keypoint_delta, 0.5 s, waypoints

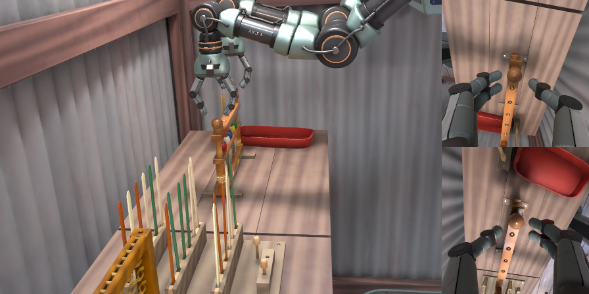R 11 365 1538, 0 100 0, 100 0 9, 42, tips 0 -30 145, 12 29 146, -12 29 146. L -40 363 1260, 0 100 0, -100 0 9, 42, tips 0 30 145, 12 -29 147, -12 -29 147. Base. Camera 613, -2 35 94, 100 7 0

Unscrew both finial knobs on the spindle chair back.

R502530501494500502503501501t500500500i500500500m500500500 L501531503504500500495499498t500500499i500500499m500500499 B500500500
